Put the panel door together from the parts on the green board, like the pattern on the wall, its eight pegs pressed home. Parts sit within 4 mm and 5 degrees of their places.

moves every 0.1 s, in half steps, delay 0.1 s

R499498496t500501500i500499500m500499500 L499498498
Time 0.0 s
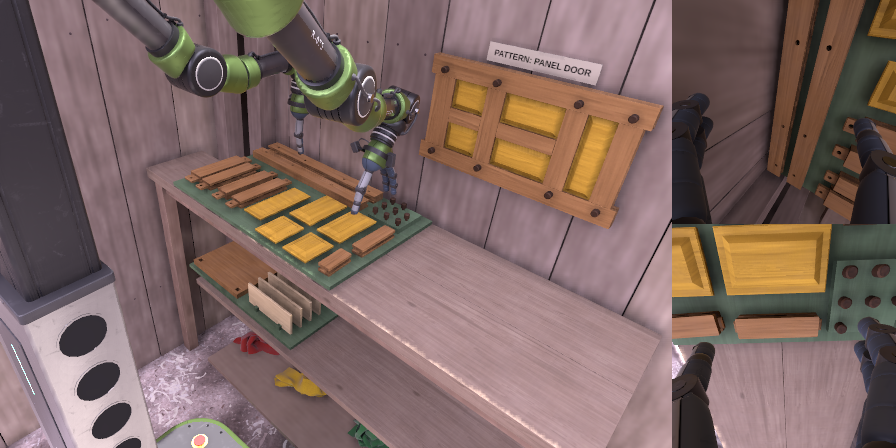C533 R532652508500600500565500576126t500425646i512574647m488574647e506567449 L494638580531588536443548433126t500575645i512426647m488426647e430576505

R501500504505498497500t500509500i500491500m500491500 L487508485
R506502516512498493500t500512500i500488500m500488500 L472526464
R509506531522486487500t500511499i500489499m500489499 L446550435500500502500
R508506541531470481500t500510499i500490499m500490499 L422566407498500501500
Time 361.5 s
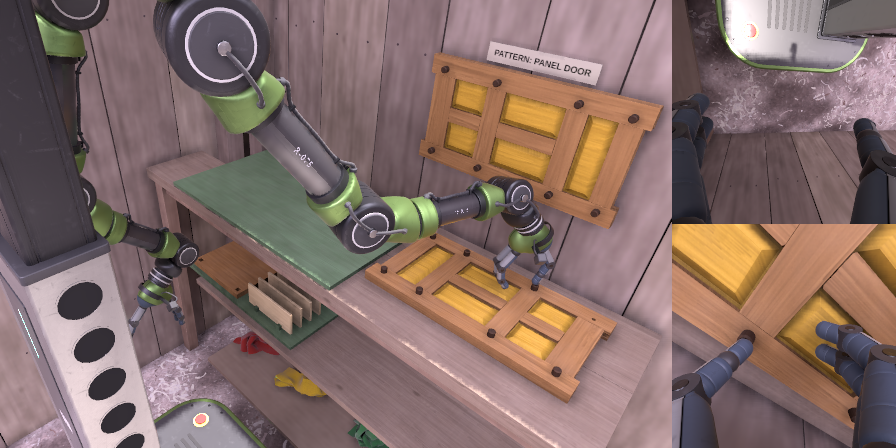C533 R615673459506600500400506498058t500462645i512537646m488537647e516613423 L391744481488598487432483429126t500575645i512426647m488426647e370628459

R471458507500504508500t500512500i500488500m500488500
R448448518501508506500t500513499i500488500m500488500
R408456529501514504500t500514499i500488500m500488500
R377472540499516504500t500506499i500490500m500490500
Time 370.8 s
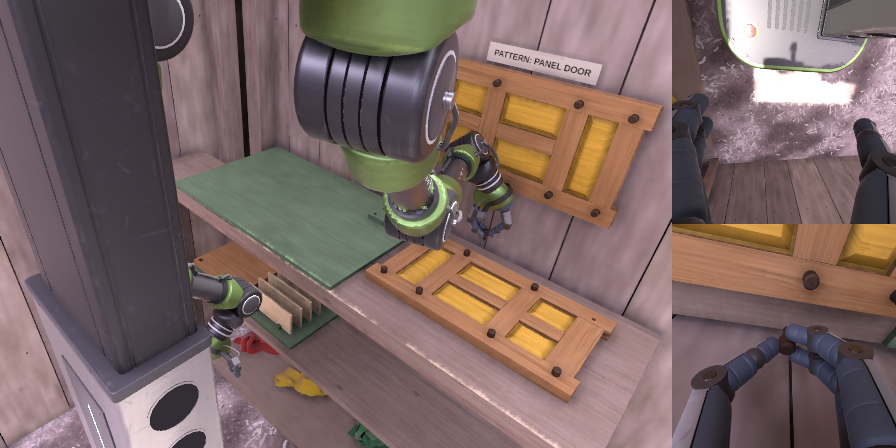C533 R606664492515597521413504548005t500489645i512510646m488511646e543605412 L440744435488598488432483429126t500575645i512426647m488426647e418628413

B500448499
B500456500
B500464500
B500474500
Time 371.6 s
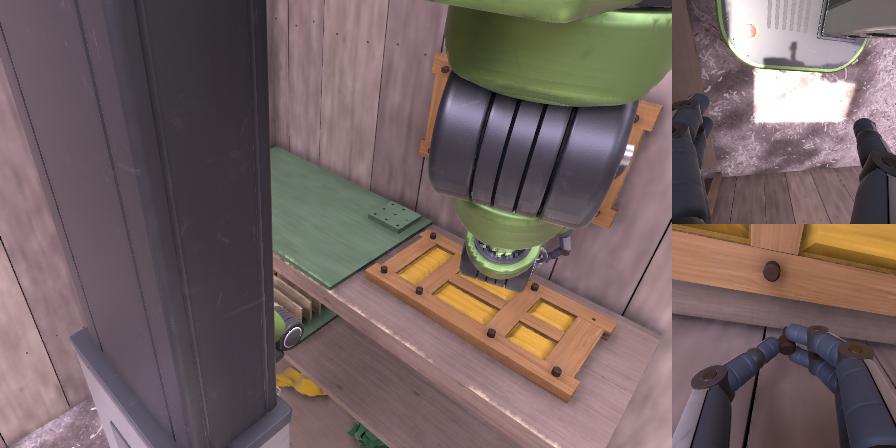C533 R629664471515597521413503548005t500489645i512510646m488511646e566605391 L462744414488598488432482429126t500575645i512426647m488426647e441628392

R502498484495500503500
R513498462492500508500
R527498430484500517500
R538498404479500520500
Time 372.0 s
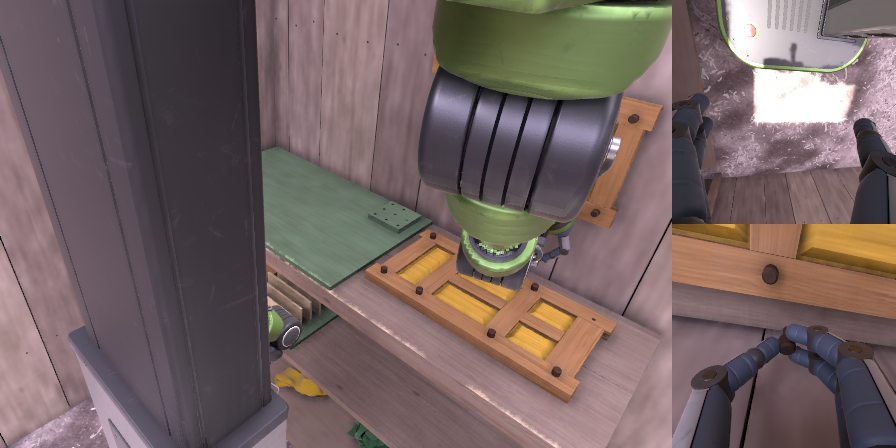C533 R629664470514597519413503548005t500489645i512510646m488511646e566605390 L462744415488598487432483429126t500575645i512426647m488426647e440628392

R551496385479500518500
R561498375487500509500
R573500378503500497500
R577506387516500485500
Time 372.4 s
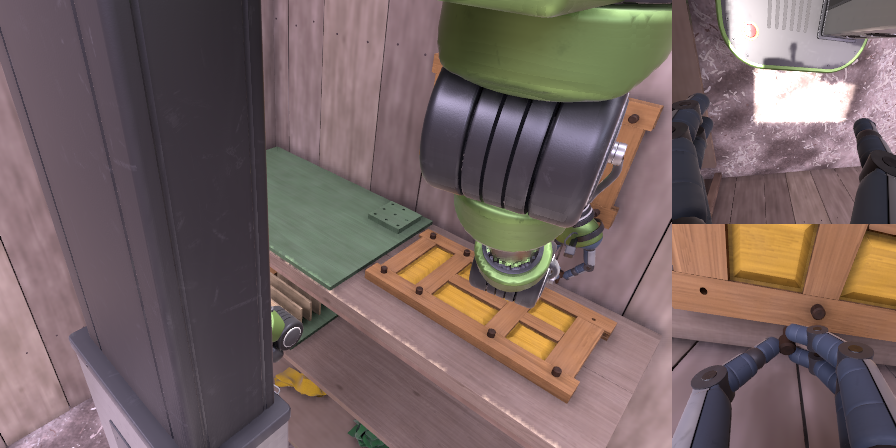C533 R636664453505599509412500548005t500489645i512510646m488511646e570608384 L462744414488598487432482429126t500575645i512426647m488426647e441628392

R569516412519500480500
R553524437517500481500
R531526464512500486500
R514524483
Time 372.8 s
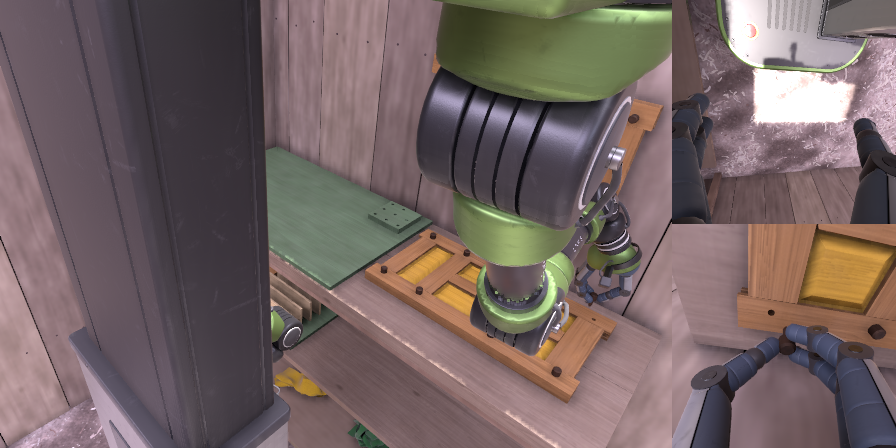C533 R648666438513598517412503548005t500489645i512510646m488511646e569616371 L462744414488598488432483429126t500575645i512426647m488426647e441628392

hold
hold
R499502498
hold
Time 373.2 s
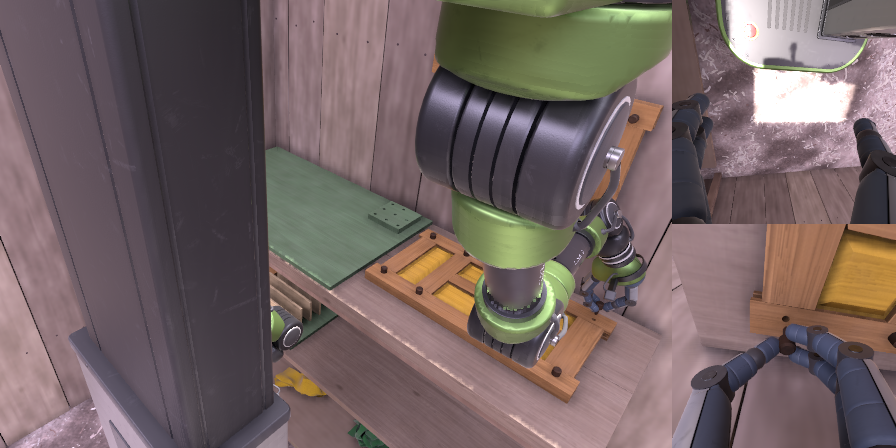C533 R650669436516597520413505548005t500489645i512510646m488511646e568618368 L462744414488598487432482429126t500575645i512426647m488426647e441628392

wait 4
R498498500
hold
hold
R499502498502500500500
R497504495501500502500
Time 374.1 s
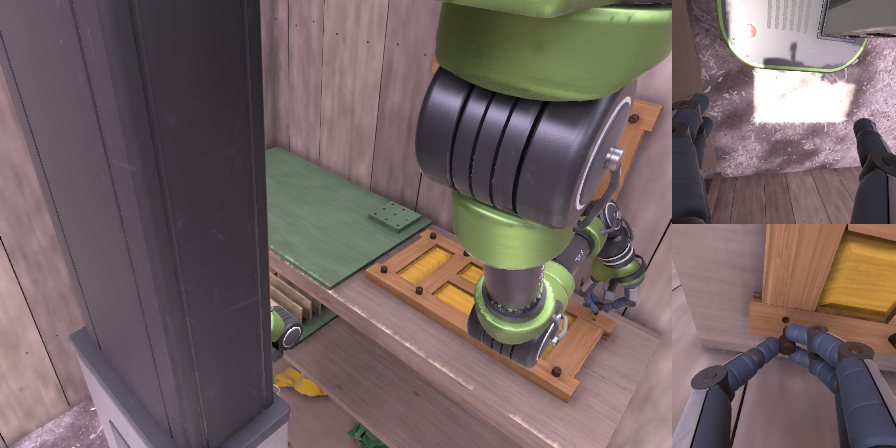C533 R649669436516597520413505548005t500489645i512510646m488511646e568618368 L462744414488598487432483429126t500575645i512426647m488426647e441628392

R498508493503500505500
R498508493
R499510496
R499512498
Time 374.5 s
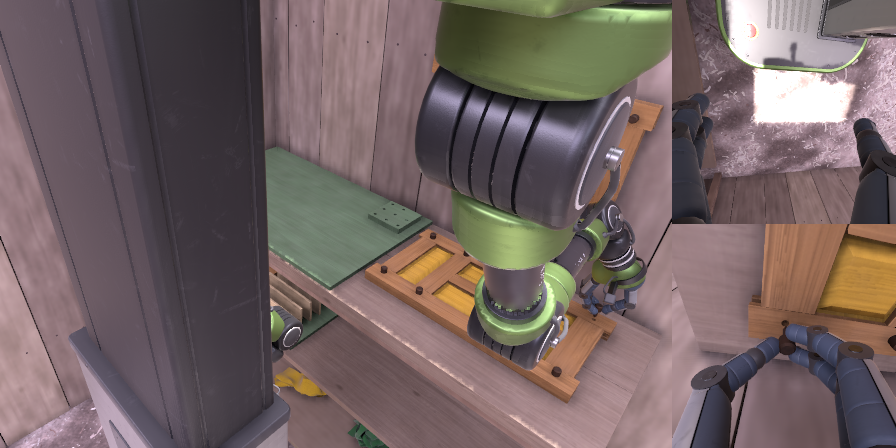C533 R649670435514597521413503548005t500489645i512510646m488511646e568618368 L462744414488598487432483429126t500575645i512426647m488426647e441628392

R498512500
R498510500
hold
hold
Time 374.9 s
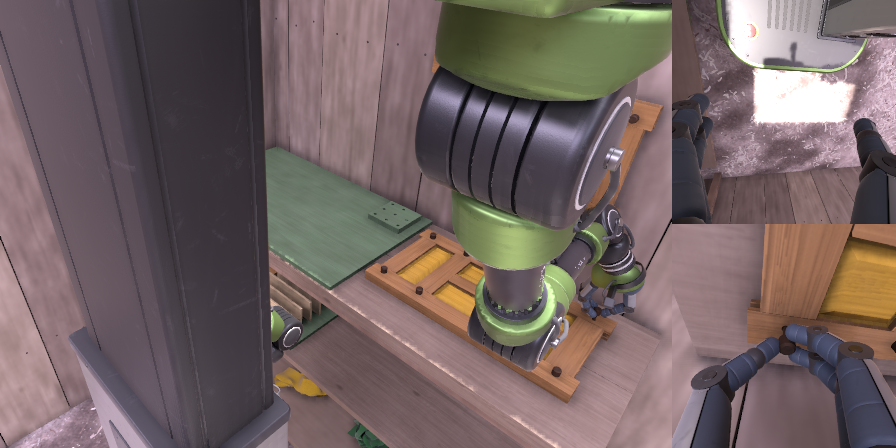C533 R649672435514597521413502548005t500489645i512510646m488511646e568618368 L462744414488598487432483429126t500575645i512426647m488426647e441628392

hold
R499502498t500511496i500490496m500489496
R499506498t500513494i500489495m500488495
R499510498
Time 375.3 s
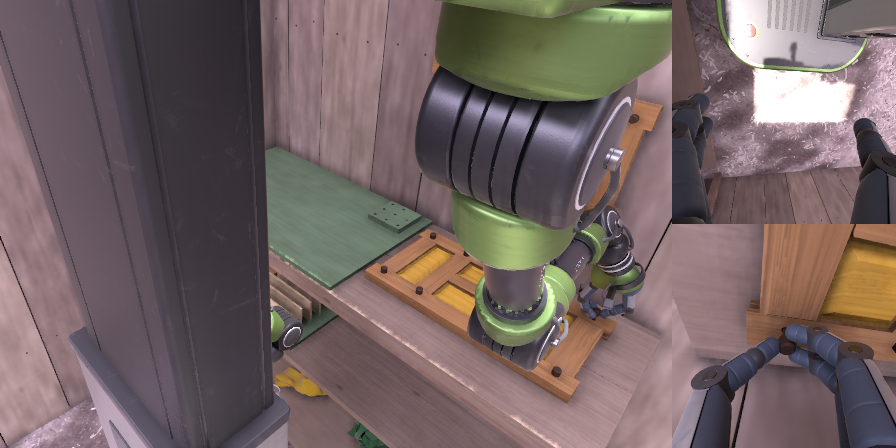C533 R649673435514597521413502548005t500489645i512510646m488511646e568618368 L462744414488598487432483429126t500575645i512426647m488426647e441628392

R499512498i500489495
hold
Rt500510496i500491497m500490496
R498502500t500503499i500497499m500497499
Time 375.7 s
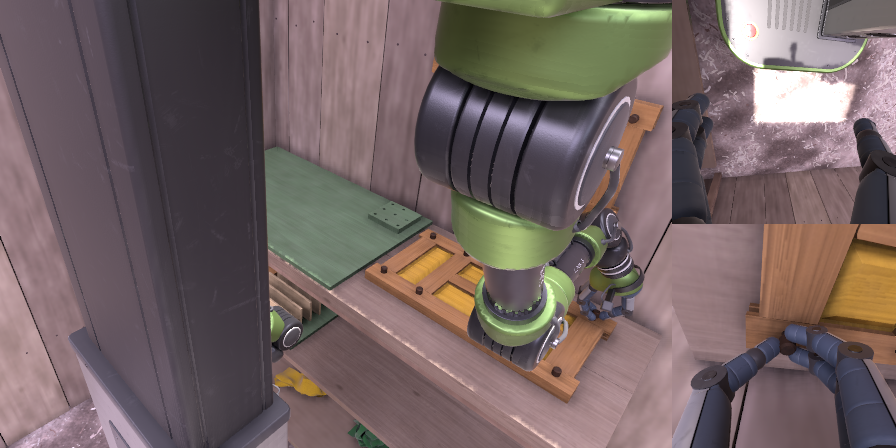C533 R649674435514597521413502548004t500489644i512509646m488511646e568618368 L462744414488598487432483429126t500575645i512426647m488426647e441628392

R498498500t500499500i500501500m500501500
Rt500498500i500502500m500502500
R498496500t500500499i500501500m500500499
R498488500t500499500i500501500m500501500
R498480501498500501500t500494500i500508500m500506500
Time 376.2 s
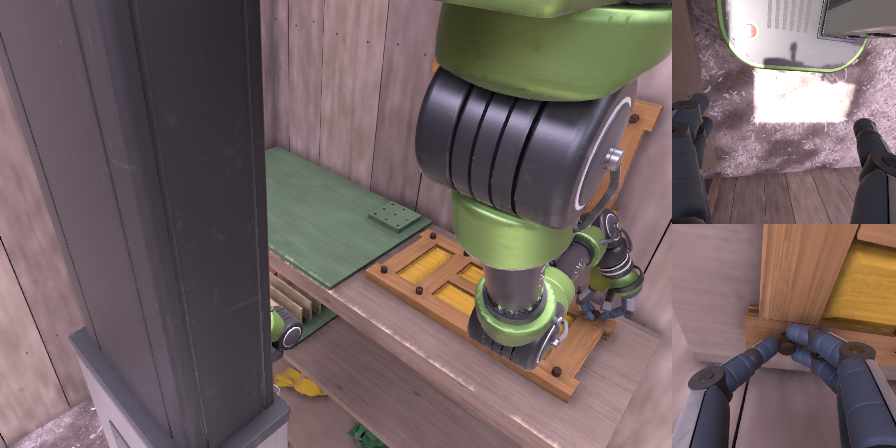C533 R649674435514597521413502548009t500487645i512511646m488513646e568618368 L462744414488598487432483429126t500575645i512426647m488426647e441628392

R492472506488500505500t500483500i500519499m500517500
R485468511481500512500t500478500i500524499m500521500
R480470516474500514500t500484500i500517500m500516500
R475474517474500514500t500493501i500508501
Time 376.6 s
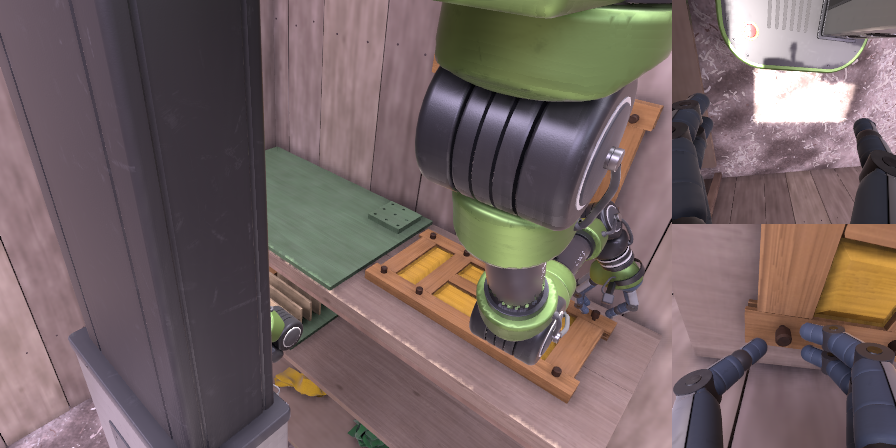C533 R649672436512598518412502548030t500476645i512523646m488523646e569617370 L462744414488598488432483429126t500575645i512426647m488426647e441628392

R471482520478500513500
R466490521483500510500m500501500
R469496519488500507500
R471498516490500506500t500497500i500502500m500502501
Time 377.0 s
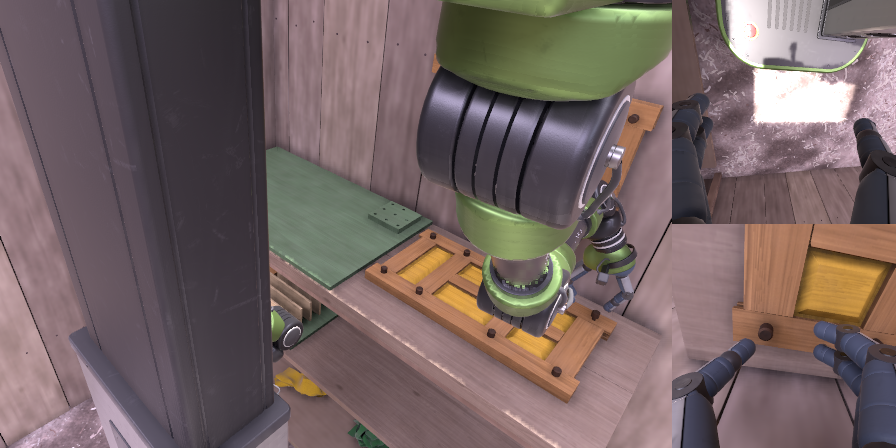C533 R645668438505600505412502548053t500465646i512535647m488535646e572612377 L462744414488598487432482429126t500575645i512426647m488426647e441628392

R481498510
Rm500502500
R496498501
R498500500
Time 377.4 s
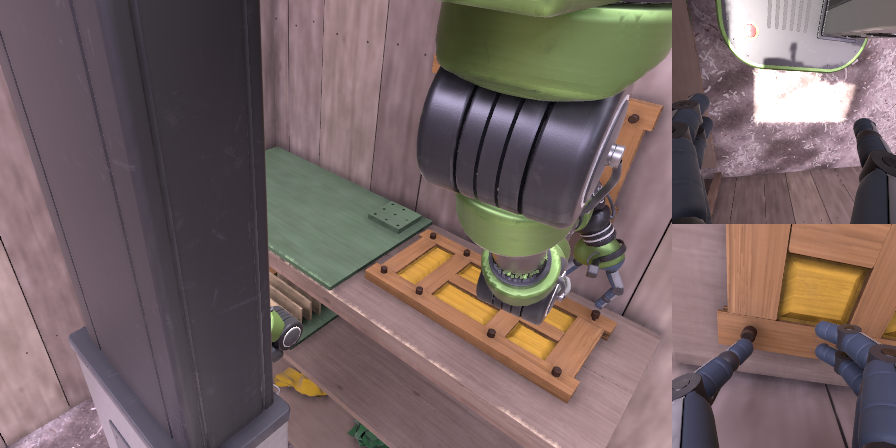C533 R641668441502600500412502548057t500462646i512536647m488537647e572610380 L462744414488598487432483429126t500575645i512426647m488426647e441628392

R498504500
R498512500
R498520500
R499526498
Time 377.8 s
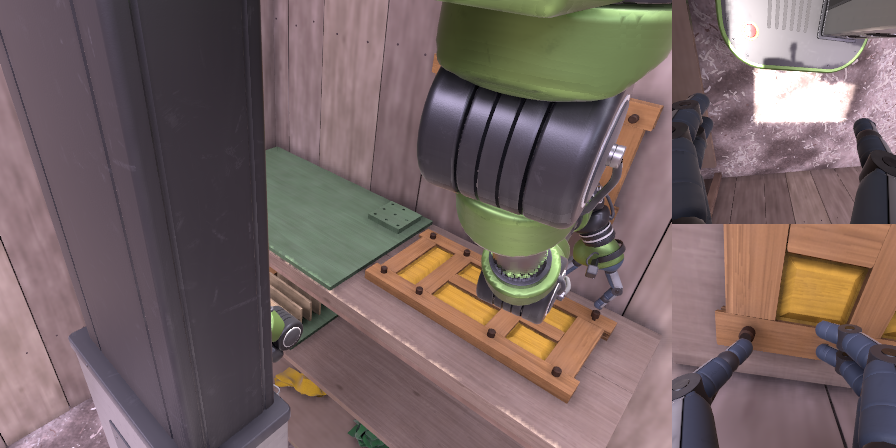C533 R640669441502600500412501548058t500462646i512537647m488537647e572610381 L462744414488598487432483429126t500575645i512426647m488426647e441628392

R499530498
R499532498
R496534499
R496534499
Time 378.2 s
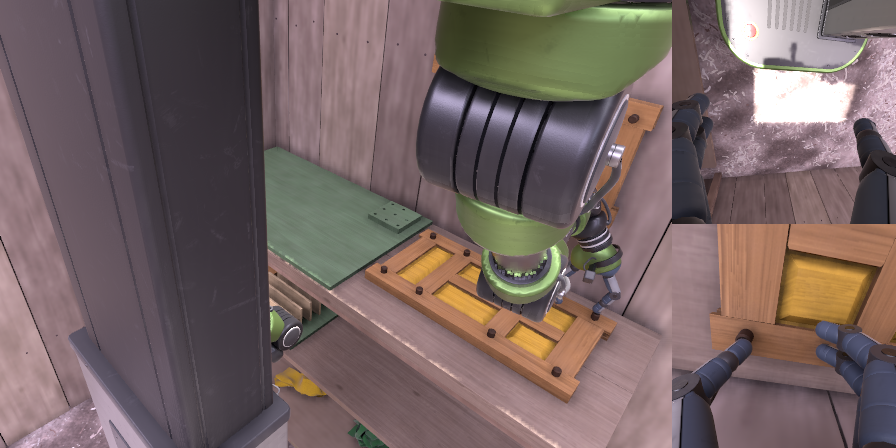C533 R640672441502600500412502548059t500462645i512537647m488537647e572609381 L462744414488598487432483429126t500575645i512426647m488426647e441628392

R496530499
Rt500501501
hold
hold
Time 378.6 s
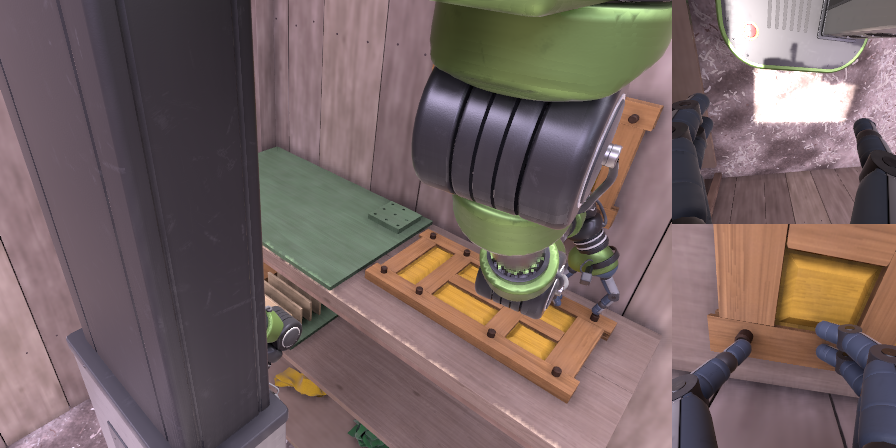C533 R640673441504600499413504548059t500461645i512537647m488537647e572608382 L462744414488599488432483429126t500575645i512426647m488426647e441628393

R499518498
R499508496
R499488496t500502502
R495466495t500503502
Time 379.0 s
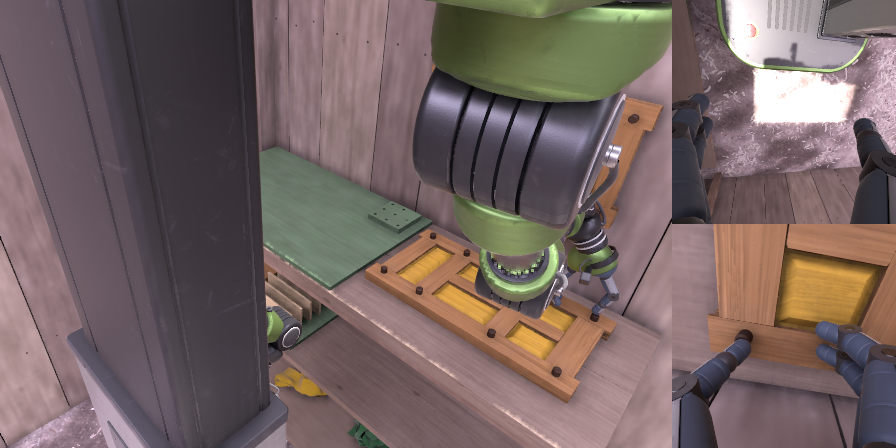C533 R640673441505600498413505549060t500461645i512537647m488537647e572609382 L462744414488599488432483429126t500575645i512426647m488426647e441628392

R477450492504500507500t500503501
R455440489504500507500t500501500
R422444483504500507500t500499499
R398450477502500507500
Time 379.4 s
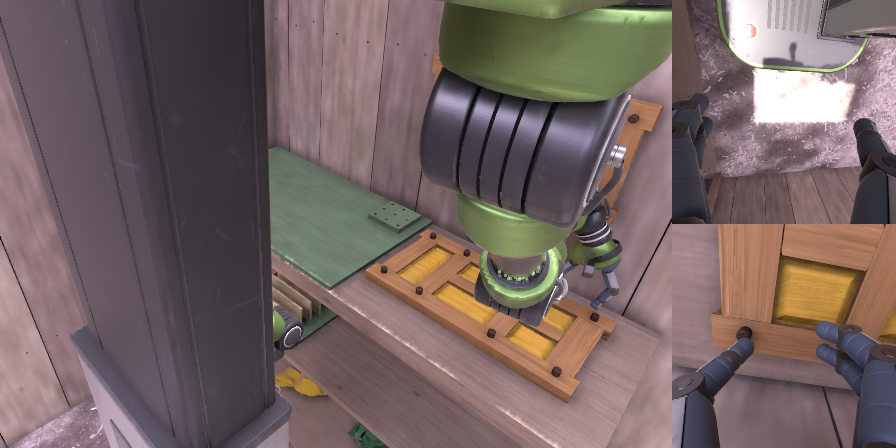C533 R638667441501600500412501548057t500463647i512537647m488537647e570611379 L462744414488598487432482429126t500575645i512426647m488426647e441628392

R384448476503500505500
R379442475506500501500
R377436474512500495500
R375432472516500492500
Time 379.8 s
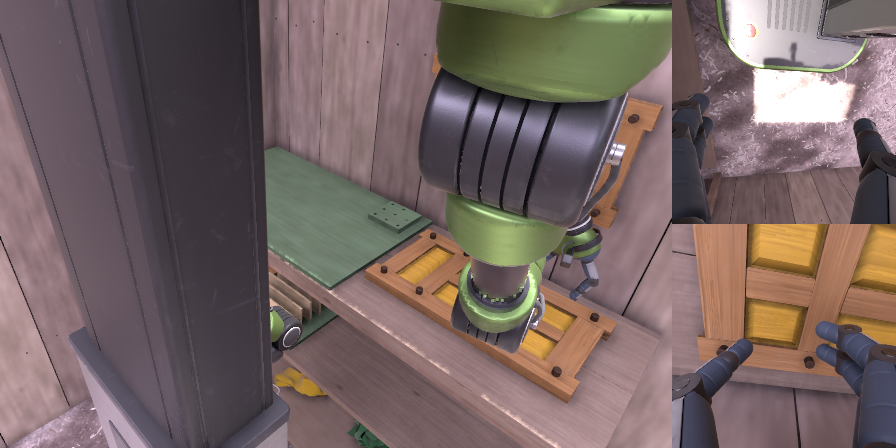C533 R621659438499600502412498548058t500462646i512537647m488537647e561618373 L462744414488598487432483429126t500575645i512426647m488426647e441628392

R375430472521500489500
R380430471524500487500
R399442475523502489500
R425456480521502491500
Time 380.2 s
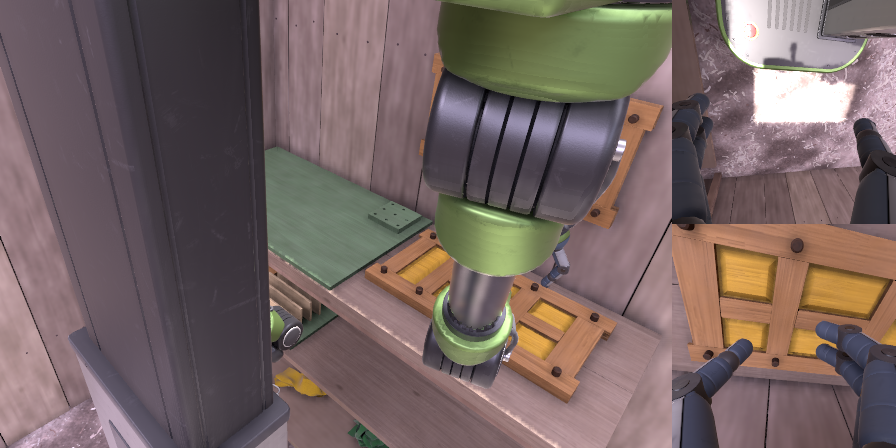C533 R601648434505599513412498548058t500462646i512537647m488537647e550625362 L462744414488598487432483429126t500575645i512426647m488426647e441628392

R454474487514500493500
hold
R490494498504500499500
hold
